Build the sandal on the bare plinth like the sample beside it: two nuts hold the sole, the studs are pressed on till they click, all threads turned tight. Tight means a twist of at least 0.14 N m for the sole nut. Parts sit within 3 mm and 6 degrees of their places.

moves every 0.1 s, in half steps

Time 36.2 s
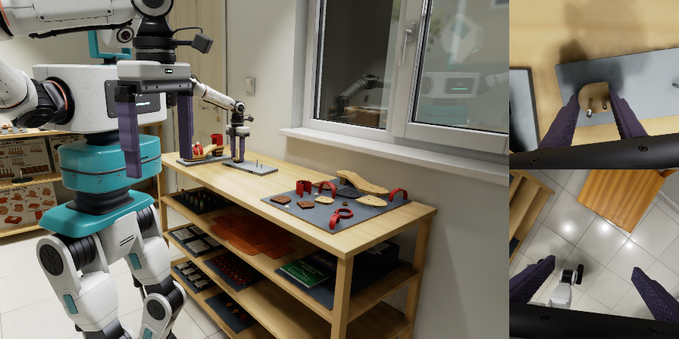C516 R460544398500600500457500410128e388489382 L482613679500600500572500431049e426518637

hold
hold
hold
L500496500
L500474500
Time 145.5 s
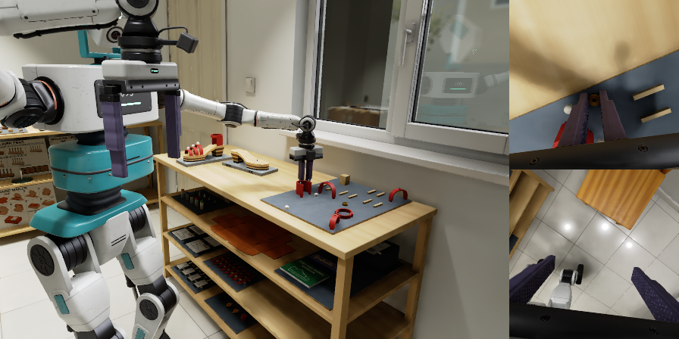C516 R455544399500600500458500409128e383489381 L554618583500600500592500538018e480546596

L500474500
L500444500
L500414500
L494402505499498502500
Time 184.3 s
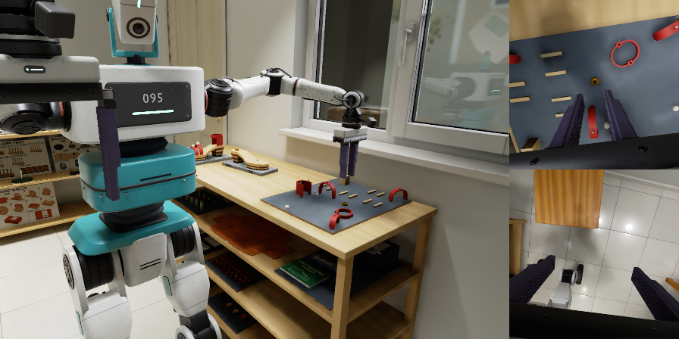C516 R440544348500600500424500435128e368490362 L585593541500600500421500439034e517513573

L503556492
L504566495
L501562498
L500552500
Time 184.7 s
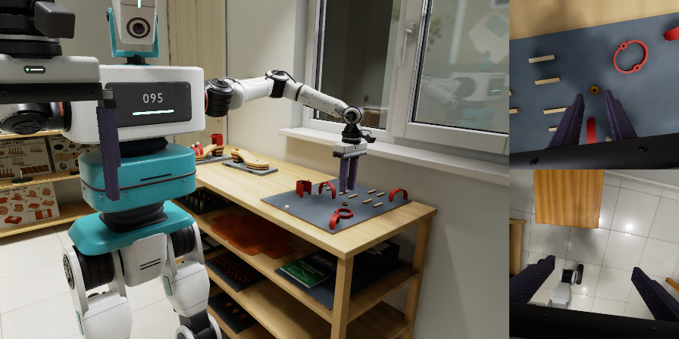C516 R440544348500600500424500435128e368490362 L585606540500600500420500440034e521514570

L500538500
L500526500
L502514501
hold
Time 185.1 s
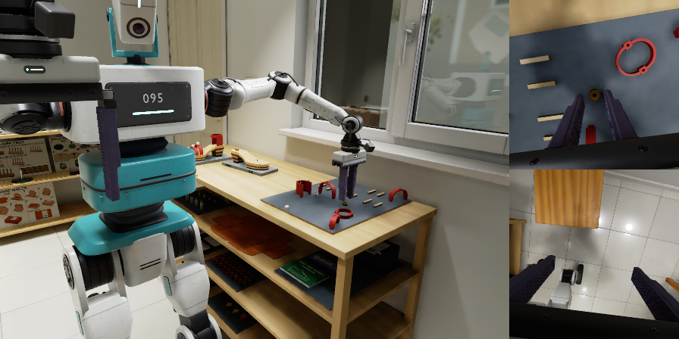C516 R440544348500600500424500435128e368490362 L585612540500600500420500440034e522515569

L500500500
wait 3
L499500502
hold
L499500502
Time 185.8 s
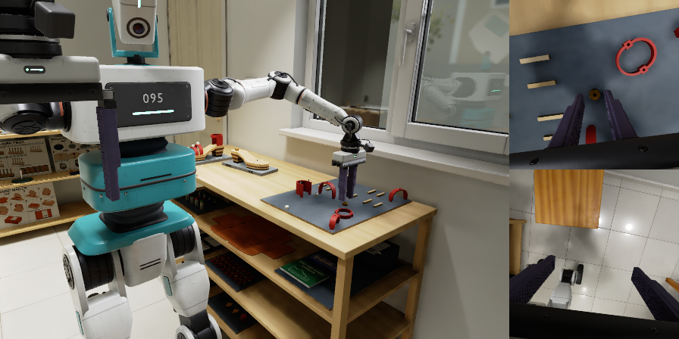C516 R440544348500600500424500435128e368490362 L585612541500600500420500440034e522515569

hold
hold
L500514500
L500526500
L500530500
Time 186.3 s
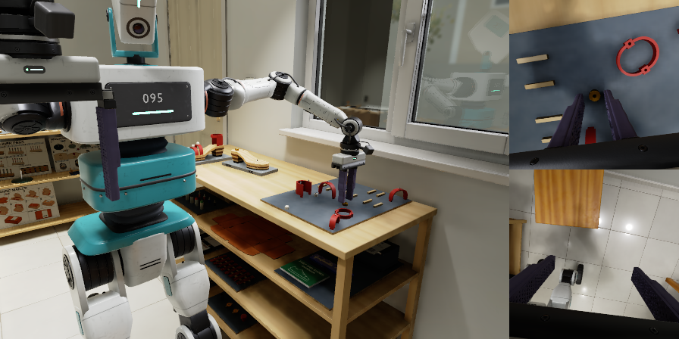C516 R440544348500600500424500435128e368490362 L585615541500600500420500440034e523515568

L500524500
L499514502
L500504500
hold
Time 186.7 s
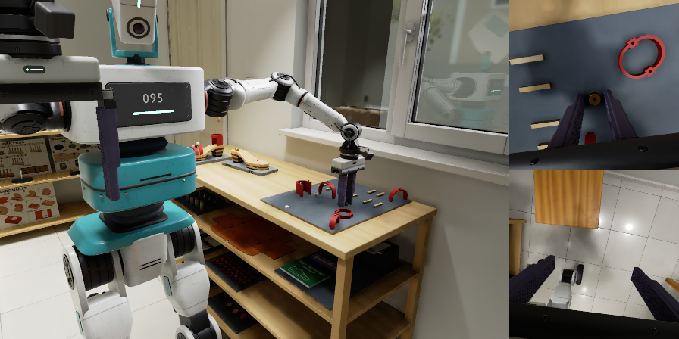C516 R440544348500600500424500435128e368490362 L585618541500600500420500440034e524516568

L500500500500502500466
hold
L500500500500500500500
hold
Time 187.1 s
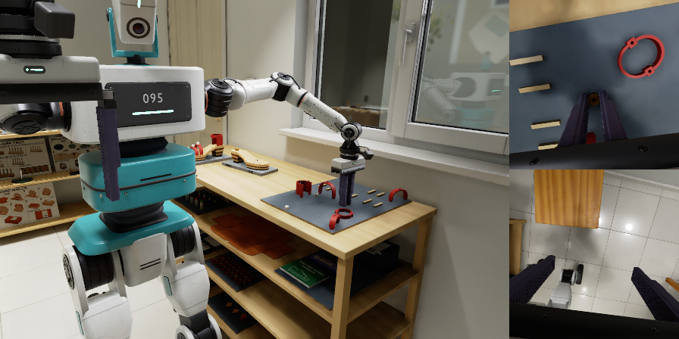C516 R440544348500600500424500435128e368490362 L585618541500600500420500440018e524516568

hold
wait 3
L500474500500494500500
L502450501500486500500
L508446503500464500500e486500512
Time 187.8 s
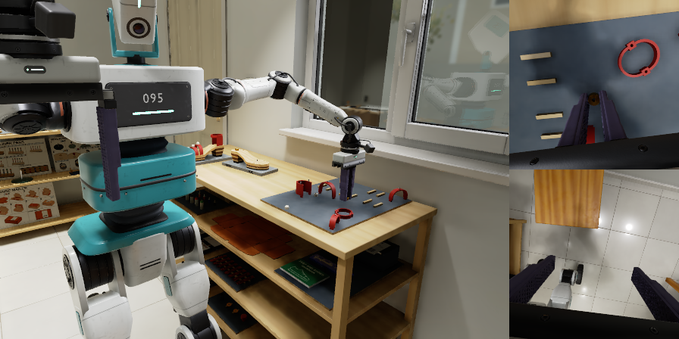C516 R440544348500600500424500435128e368490362 L585611541501600500425501434018e522515569

L512456504500442500500e494500505
L515466507500430500500e500498500
L514474508500426500500e500500500
L514478505500426500500
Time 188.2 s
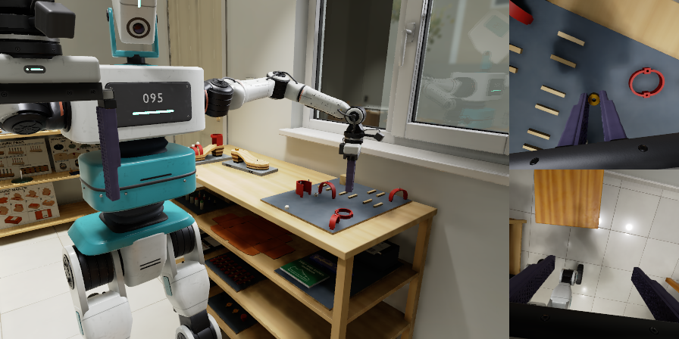C516 R440544348500600500424500435128e368490362 L588604542501600500469500405018e521515570

L515482507500426500500
L514484508500424500500
L514486508500424500500
L514488505500424500500
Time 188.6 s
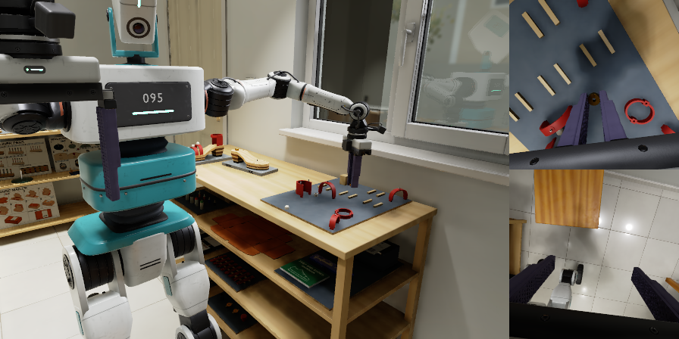C516 R440544348500600500424500435128e368490362 L591601544500600500526500403018e523515569

L515488507500424500500
L515486507500424500500
L515486507500424500500
L515488507500424500500e506508495
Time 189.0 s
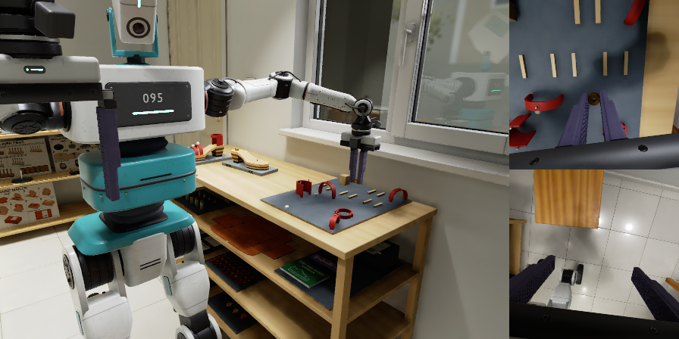C516 R440544348500600500424500435128e368490362 L595598545500600500574500433018e524515567

L514488508500424500500e505510496
L514488508501424498500
L514488508500424500500
L514488505500426500500
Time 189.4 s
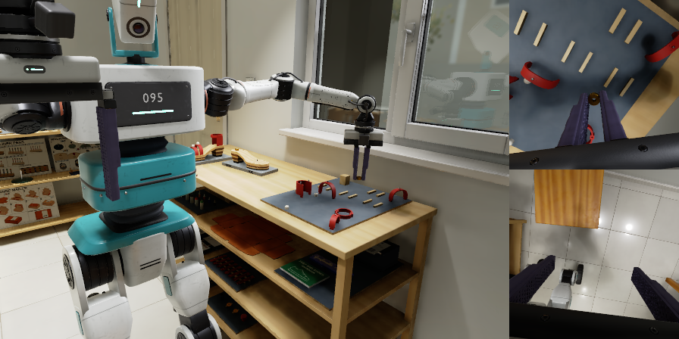C516 R440544348500600500424500435128e368489362 L598595547500600500599500485018e526516566

L514488505500430500500
L511490506500440500500
L509492505500452500500
L508494503500464500500
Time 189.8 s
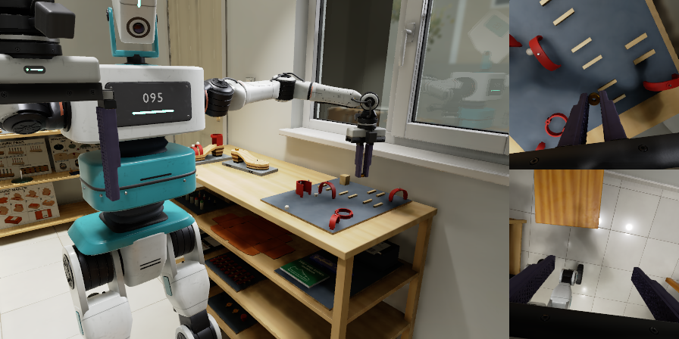C516 R440544348500600500424500435128e368490362 L600593548500600500596500526018e527517565

L505496504500476500500
L503498502500488500500
hold
hold
